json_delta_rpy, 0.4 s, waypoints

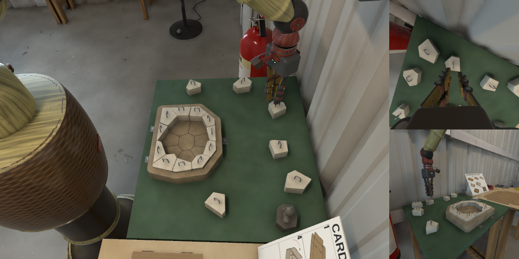R 770 6 91, -1 -1 -100, 19 -98 0, 18. Base. Camera 436 -567 780, 7 60 -80, 97 -23 -9

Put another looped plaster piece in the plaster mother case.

{"arm": {"position": {"x": 18.3, "y": 6.1, "z": -12.5}, "rotation": {"roll": 0.3, "pitch": -0.5, "yaw": 1.5}}, "base": {"forward": 0.3, "left": 0.8, "turn_left": 0.0}}
